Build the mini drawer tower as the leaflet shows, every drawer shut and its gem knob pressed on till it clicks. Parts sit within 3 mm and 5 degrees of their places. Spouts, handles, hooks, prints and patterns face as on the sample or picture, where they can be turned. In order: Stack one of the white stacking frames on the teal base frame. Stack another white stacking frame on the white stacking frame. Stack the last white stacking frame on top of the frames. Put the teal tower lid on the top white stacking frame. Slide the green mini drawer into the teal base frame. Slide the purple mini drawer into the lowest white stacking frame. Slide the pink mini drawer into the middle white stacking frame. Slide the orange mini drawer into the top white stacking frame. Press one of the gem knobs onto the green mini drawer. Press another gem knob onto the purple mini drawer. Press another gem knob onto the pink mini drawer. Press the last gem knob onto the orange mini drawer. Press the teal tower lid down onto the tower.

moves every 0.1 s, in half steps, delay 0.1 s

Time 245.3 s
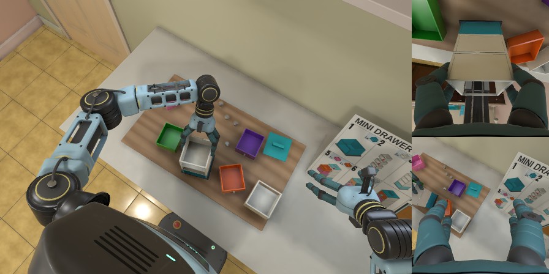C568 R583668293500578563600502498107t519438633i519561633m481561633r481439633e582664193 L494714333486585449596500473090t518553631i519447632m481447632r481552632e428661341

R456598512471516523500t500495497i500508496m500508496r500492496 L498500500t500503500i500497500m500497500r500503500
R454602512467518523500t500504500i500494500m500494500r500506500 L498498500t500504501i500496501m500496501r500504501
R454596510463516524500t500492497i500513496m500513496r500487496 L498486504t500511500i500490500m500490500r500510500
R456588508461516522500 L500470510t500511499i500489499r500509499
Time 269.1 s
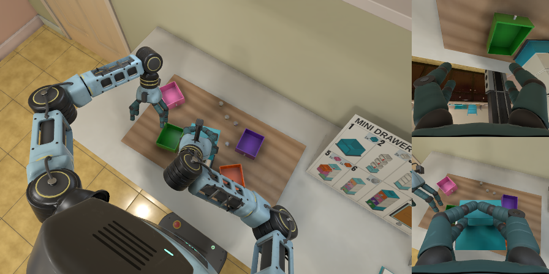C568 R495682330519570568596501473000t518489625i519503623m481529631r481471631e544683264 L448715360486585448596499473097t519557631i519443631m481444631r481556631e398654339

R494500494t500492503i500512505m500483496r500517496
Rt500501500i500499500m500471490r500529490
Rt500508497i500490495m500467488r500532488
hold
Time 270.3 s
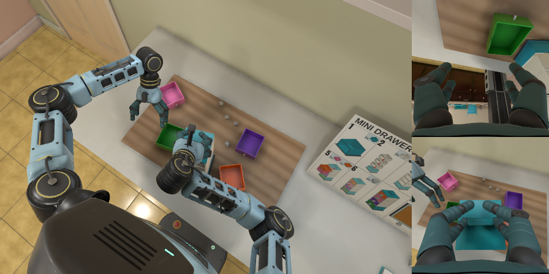C568 R492688330519571568596500473011t518484628i519510626m481530631r481471631e543685263 L448715360486585448596499473097t519557631i519443631m481444631r481556631e398654339

R502522498t500503499i500495498m500468488
R502526500t501500500i500499500m500469489r500531489
R502526500t500494502i500508504m500478494r500521494e497512486
Rt500488504i500517506m500489498r500511498
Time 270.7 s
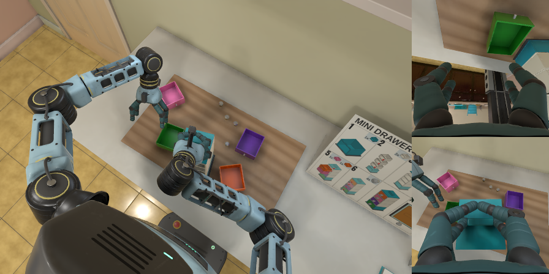C568 R492689330519570569596500473000t519489626i519503623m481529631r481471631e543685262 L448714360486585448596499473097t519557631i519443631m481444631r481556631e399654339

Rt500491503i500513505m500485497r500514497
Rt500503499i500496498m500474492r500526492
Rt500511496i500484493m500468489r500532489
hold
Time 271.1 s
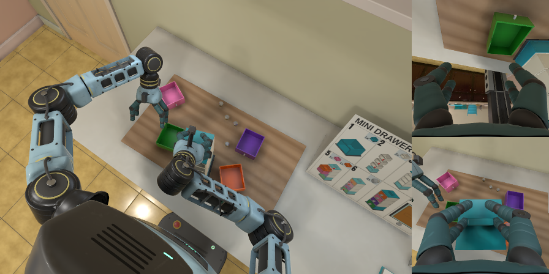C568 R492689330519570569596500473017t519481629i519514628m481530630r481471630e542686261 L448715360486585448596499473097t519557631i519443631m481444631r481556631e399654339

Rt500505498i500492496
R502512498i500499499
R500502496t500497501i500504502m500473492r500526492
R500498496496500502500t500491503i500513505m500483497r500516497
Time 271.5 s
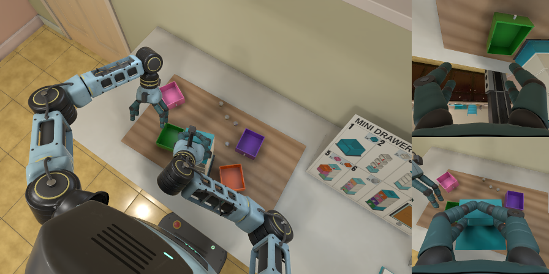C568 R492689330519570569596500473000t519489626i519502623m481530630r481471630e542686261 L448715360486585448596499473097t519557631i519443631m481444631r481556631e399654339

R500500494494500504500t500487504i500519506m500492499r500508499
R500502492494500504500t500497501i500505502m500479495r500521495
R500506494t500510496i500487494m500467488r500532488
R500512496500500500500i500483492
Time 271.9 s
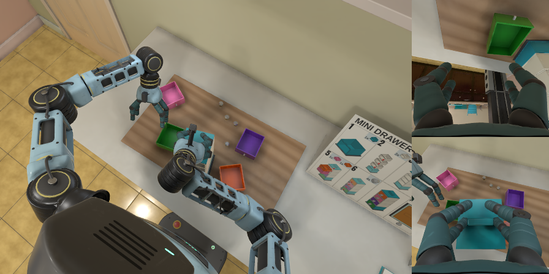C568 R492689330518573566596501473021t519479629i519516628m481530631r481470631e541686261 L448715360486585448596499473097t519557631i519443631m481444631r481556631e398654339

R502520498506500496500i500488494r500532488
R502522496t500501499i500497498
Rt500497502i500504503m500473492r500526492
Rt500491504i500513506m500483497r500516497
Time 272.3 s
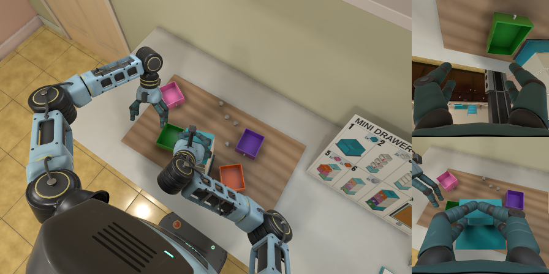C568 R492689330519570568596500473000t519489625i519503622m481529630r481471630e542686261 L448714360486585448596499473097t519557631i519443631m481444631r481556631e399654339

Rt500494503i500509504m500480495r500520495
Rt500504498i500495497m500469489r500531489
Rt500508496i500489494m500468488r500532488
Ri500490495
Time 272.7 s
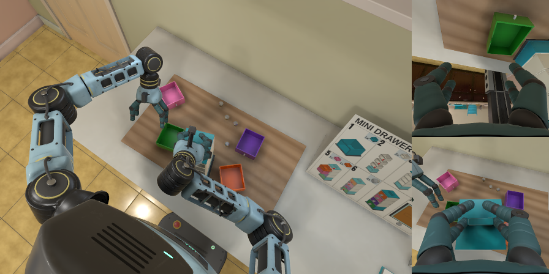C568 R492689330519570569596500473010t519484628i519510626m481529630r481471630e542686261 L448715360486585448596499473097t519557631i519443631m481444631r481556631e399654339

R500516498t500502499i500496498
R500506496t500499501i500501501m500470490r500530490
R500498496t500493503i500509505m500479495r500520495
R498500494496500502500t500490504i500514506m500485497r500515497
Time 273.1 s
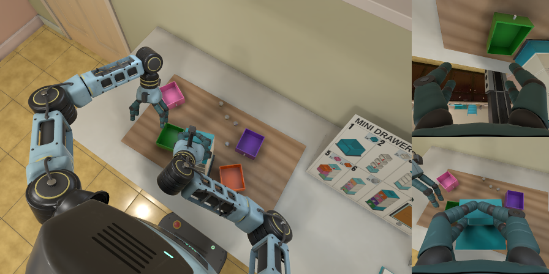C568 R492689330519571568596500473000t519489626i519503623m481529630r481471630e542686261 L448715360486585448596499473097t519557631i519443631m481444631r481556631e399654339

R498502492494500504500t500499500i500501500m500473491r500527491
R500504492t500507497i500491495m500467488r500532488
R500508496t500509496i500488493
R502518498504500498500t500505498i500493496e510500496
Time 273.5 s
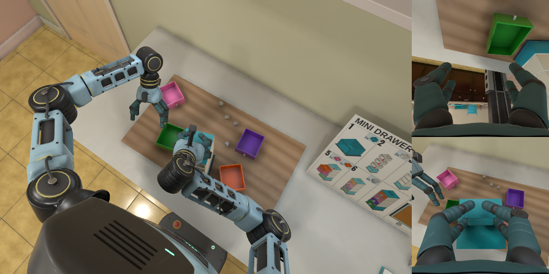C568 R492689329518573566596501473006t519486627i519508625m481530631r481471630e541687261 L448714360486585448596499473097t519557631i519443631m481444631r481556631e398654339

R502524498506500496500t500501500i500498500
R502524496t500496502i500505503m500474492r500525492
Rt500490504i500514506m500484497r500515497
Rt500495502i500508504m500479495r500521495
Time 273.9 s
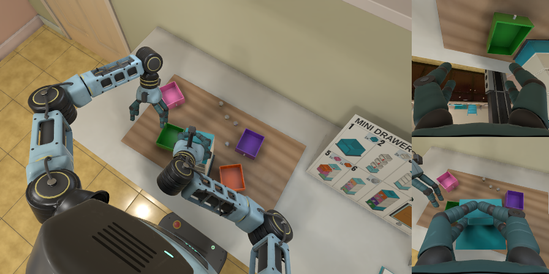C568 R492689329519570569596500473000t519488626i519503623m481530630r481471630e542686261 L448714360486585448596499473097t519557631i519443631m481444631r481556631e399654339

Rt500505498i500494497m500468489r500532489
Rt500509496i500488494
hold
Rt500502499i500496498
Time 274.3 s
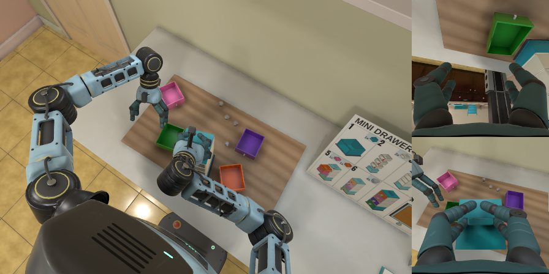C568 R492689329519570569596500473000t519488626i519505624m481530630r481471630e542686261 L448714360486585448596499473097t519557631i519443631m481444631r481556631e399654339

R500512496t500498501i500501501m500471490r500529490
R500500496t500492503i500510504m500480495r500519495
R498498494496500502500t500487505i500519507m500491499r500509499
R498500494494500504500t500494502i500510504m500483496r500517496
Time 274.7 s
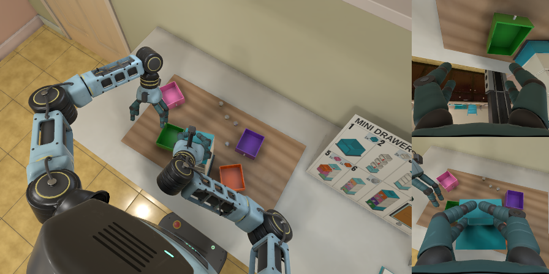C568 R492689329519571568596500473006t519485627i519507625m481530630r481471630e542686261 L448715360486585448596499473097t519557631i519443631m481444631r481556631e399654339

R498504494t500506497i500492496m500470490r500529490
R500506494t500512495i500483492m500467488r500532488
R502516496502500500500i500486493m500467488
R502526498504500498500t500504499i500494497
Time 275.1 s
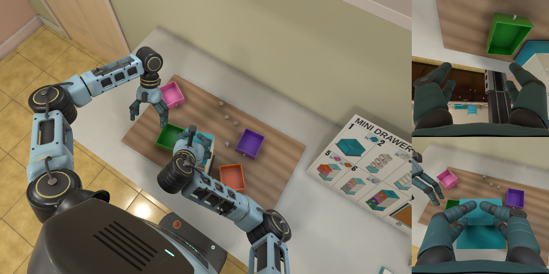C568 R492689329518572567596501473000t519488626i519504623m481530631r481471631e541686261 L448714360486585448596499473097t519557631i519443631m481444631r481556631e398654339

R502528498504500498500t500499501i500502501m500470490r500529490e503514484
Rt500493503i500510505m500480495r500519495
Rt500491503i500513505m500483496r500516496
Rt500500499i500499500m500472491r500527491
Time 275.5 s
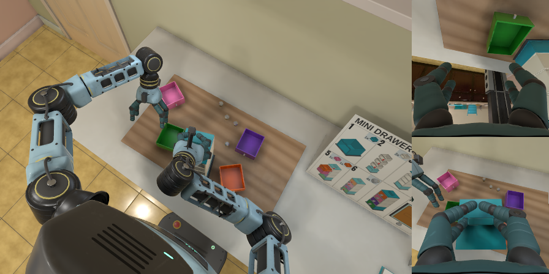C568 R492690329519570569596500473006t519486627i519507625m481530630r481471630e541687260 L448714360486585448596499473097t519557631i519443631m481444631r481556631e399654339

Rt500507497i500490495m500467489r500531489
hold
Rt500504499i500494497
R502520496t500501500i500499500
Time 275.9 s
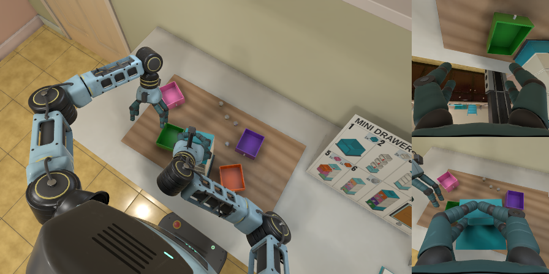C568 R492690329519570569596500473000t519489625i519502623m481530630r481471630e541687260 L448714360486585448596499473097t519557631i519443631m481444631r481556631e399654339

R500504498500500500500t500496502i500505503m500474493r500525493
R500494498t500490503i500514505m500484497r500515497
Rt500495502i500508503m500478495r500520495
R500494494t500505498i500493497m500467489r500531489
Ri500488494m500467488
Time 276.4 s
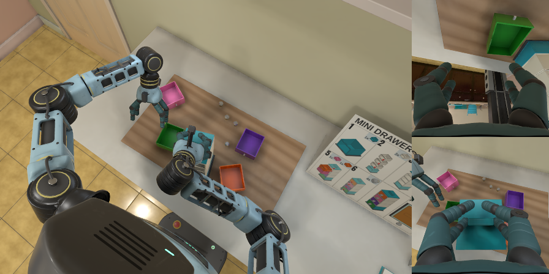C568 R492689330519570568596500473013t519482628i519511627m481530630r481471630e541687261 L448715360486584448596499473097t519557631i519443631m481444631r481556631e398654339

Ri500490495
Ri500497498
Rt499500500i500501501m500469490r500530490
Rt500494503i500510505m500479495r500520495
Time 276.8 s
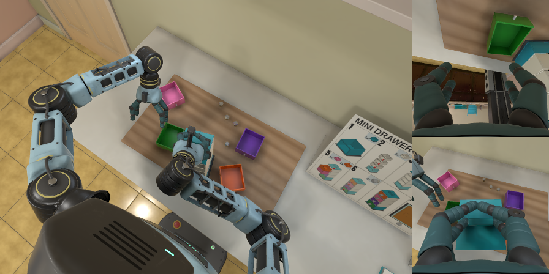C568 R492689329519570569596500473000t519489626i519502623m481530631r481471630e541687261 L448714360486585448596499473097t519557631i519443631m481444631r481556631e398654339

Rt500490503i500514506m500485497r500515497
Rt500499500i500501500m500473491r500527491
Rt500507497i500490495m500467488r500532488
Ri500488494r500532488
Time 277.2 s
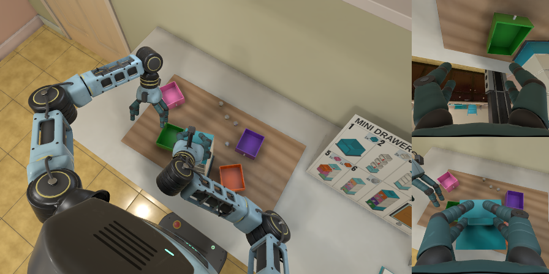C568 R492689329519570569596500473013t518482628i519512627m481530631r481471631e541687261 L448714360486585448596499473097t519557631i519443631m481444631r481556631e398654339

Ri500493496
Rt500501500i500498499 Lt500504500i500497500m500496500r500504500
Rt500496502i500505503m500474492r500525492 L512500495t500508500i500492500m500491500r500509500
R500500496t500490503i500514505m500484496r500515496 L530502495502498498500
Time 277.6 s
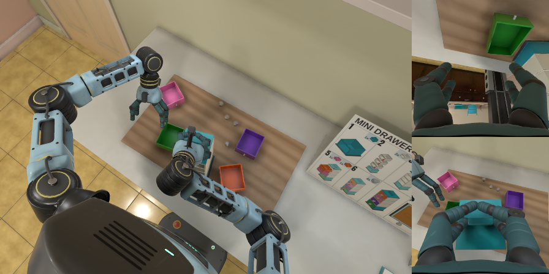C568 R492689329519570569596500473000t518489626i519503623m481529631r481471631e541687261 L448714360486585448596499473099t519558631i519442631m481443631r481557631e398654339

R502502496t500487503i500518506m500490498r500509498 L558502492504496494500
Rt500498500i500503501m500478494r500522494 L584502488506492490500
Rt500510496i500486494m500467488r500532488 L605498483507492488500
Rt500512496i500483492 L617492481505492488500
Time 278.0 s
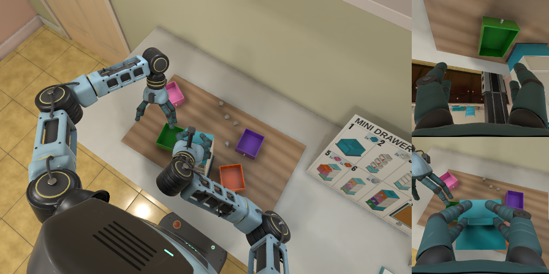C568 R492689329519570569596500473021t518479629i519516628m481530631r481470631e541687260 L457715359490586449597497475112t519565631i519435631m481435631r481565631e403655340

Ri500489495r500532488 L623482479506494490500
Rt500502500i500497499 L623474477
R500500498t500499500i500501501m500470489r500530489 L617464473502498498500e591492510
Rt500493502i500509504m500479494r500521494 L607454469500500502500e592484508
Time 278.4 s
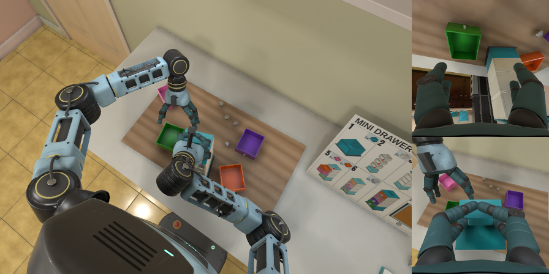C568 R492689329519570569596500473000t518489626i519502623m481529631r481471631e541687260 L478713357496588452597492479112t519565631i519435631m481435631r481565631e415657342

Rt500490504i500514506m500485497r500515497 L587448464498504506500
Rt500499500i500502500m500473491r500527491 L566446461496510510500
Rt500507497i500491495m500468488r500532488 L542450462495512512500e564474499
Rt500509496i500488494 L525458467495510512500e546470500
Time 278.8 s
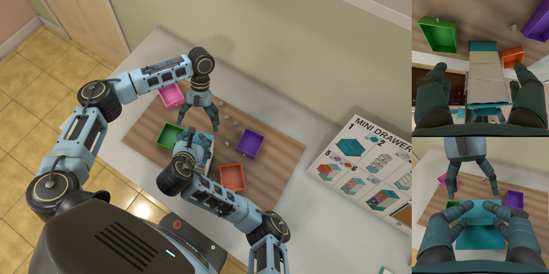C568 R492689329519570569596500473014t518482628i519512627m481530631r481470631e541687261 L494704351492587451597495477112t519565631i519435631m481435631r481565631e430654343

Rt500505499i500493497m500468488 L509472478496508508500e526476501
Rt500501500 L501486488498504504500e510488500
Rt500496502i500505503m500474492r500526492 Le506496500
Rt500490503i500514505m500484496r500516496
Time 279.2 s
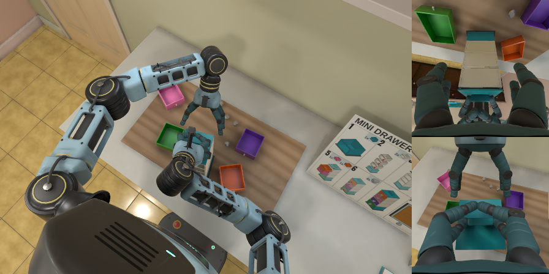C568 R492689329519570569596500473000t518489626i519503623m481529631r481471631e541687261 L497699347485585450596500471112t519565631i519435631m481435631r481565631e435650343

Rt500495502i500508503m500479494r500521494
Rt500505498i500494497m500468488r500532488
Rt500509497i500488495
Ri500490495 L500500494498500500500t500498500i500501500m500501500r500499500
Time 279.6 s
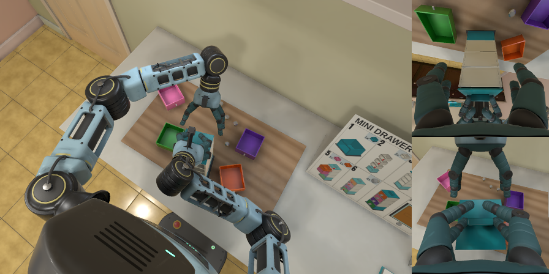C568 R492689329519570569596500473010t518484628i519510626m481530631r481471631e541687260 L497699347485585449596500471112t519565631i519435631m481435631r481565631e436650343

Rt500502499i500496498 L495504480492500502500t500499500e500498500
Rt500497501i500503502m500472491r500527491 L490508464486498505500e496496502
Rt500491503i500512505m500482496r500518496 L486514449480498507500t500501500e490494502
Rt500486505i500521507m500493499r500507499 L483514441478498507500t500499500i500501500e488500503
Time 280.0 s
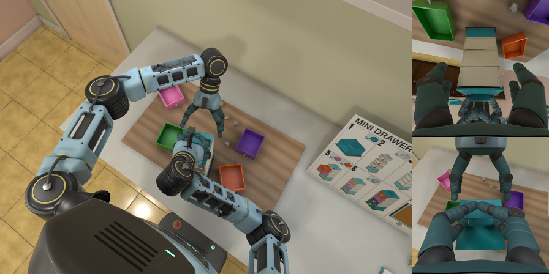C568 R492689329519570569596500473000t518489626i519503623m481529631r481471631e541687260 L497699344484583446596500472111t519563631i519436631m481436632r481564631e435650344

Rt500496502i500506503m500480495r500520495 L484512445480500505500t500494501i500508502m500507502r500492502e486506501
Rt500509496i500488494m500468488r500532488 L486506459486500505500t500499500i500501500m500501500r500499500e490504500
Rt500513495i500482492m500467488r500533488 L493504476492500502500t500493502i500510503m500510503r500490503e496500500
Ri500487493r500532488 L497500488t500502500i500498499m500499499r500501499
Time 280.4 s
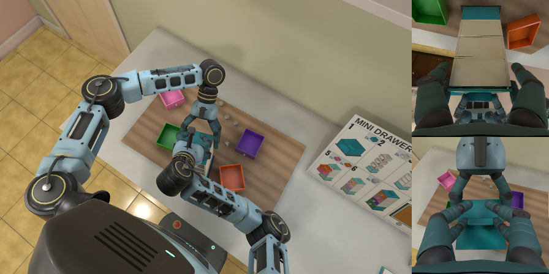C568 R492689329519570569596500473014t518482628i519512627m481530631r481471631e541687261 L494702335482575437596500472104t519560631i519440632m481439632r481561632e432650344

Rt500502499i500496498
Rt500497501i500503502m500472491r500527491 Lt500496499i500502498m500495498r500505498
Rt500491503i500512505m500482495r500517495 Lt500496500i500500499m500499500r500501500
Rt500486505i500521507m500493499r500507499 Lt500490502i500515503m500516503r500484503
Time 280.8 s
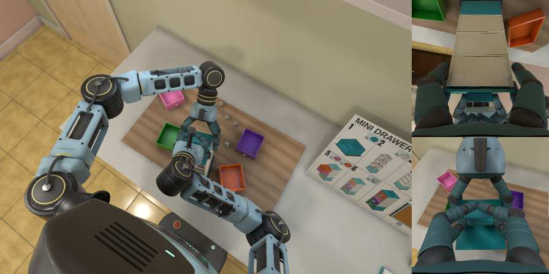C568 R492689329519570569596500473000t518489626i519503623m481530631r481471631e541688261 L493702334481574436596500472104t519560632i519440632m481438632r481561632e432650344

Rt500496502i500507503m500480495r500520495 Lt500497500i500504500m500505500r500495500
Rt500509497i500489495m500468489r500532489 Lt500502499i500499499m500505499r500492499
Rt500513495i500482492m500467488r500533488 Lt500488501i500519502m500516503r500485503
Ri500486493r500532488 Lt500473500i500541498m500539501r500463501
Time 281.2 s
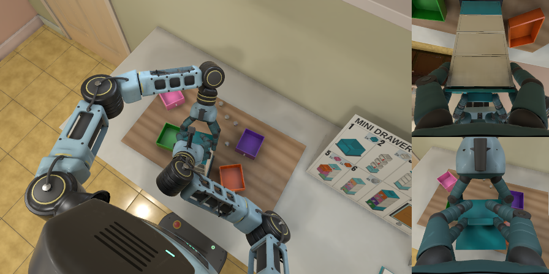C568 R492689329519570569596500473014t518482629i519513627m481530631r481471631e541688261 L493702334481574436596500472095t519555632i519444632m481443632r481556632e432650344

Rt500502499i500495498 Lt500463498i500556492m500555495r500446495
Rt500497501i500503502m500472491r500527491 Li500555491r500445493
Rt500491503i500512505m500482495r500517495 Lr500446493
Rt500486505i500521507m500493499r500507499 Lr500447493
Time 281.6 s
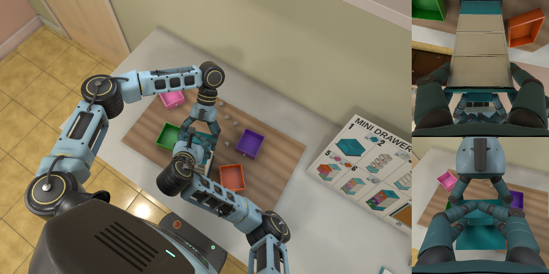C568 R492689329519570569596500473000t518488626i519504624m481530631r481471631e541688261 L494702334481574436596500472089t519552632i519447632m481446633r481553633e432650344

Rt500496502i500507503m500480495r500520495
Rt500509497i500489495m500468489r500531489
Rt500513495i500482492m500467488r500532488
Ri500486493r500532488
